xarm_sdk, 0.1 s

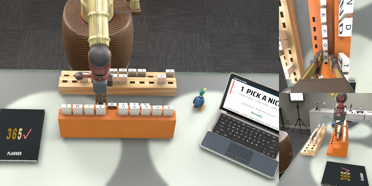R 662 3 121, 0 0 -100, 100 -6 0, 21. Camera 1821 -1 1590, -63 9 -77, 8 100 4
arm.set_servo_cartesian([662.3, 3.1, 120.7, -179.8, 0.1, 86.3])
arm.set_gripper_position(135)

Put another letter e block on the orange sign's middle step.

arm.set_servo_cartesian([663.1, 3.6, 127.8, -179.8, 0.1, 86.3])
arm.set_gripper_position(179)
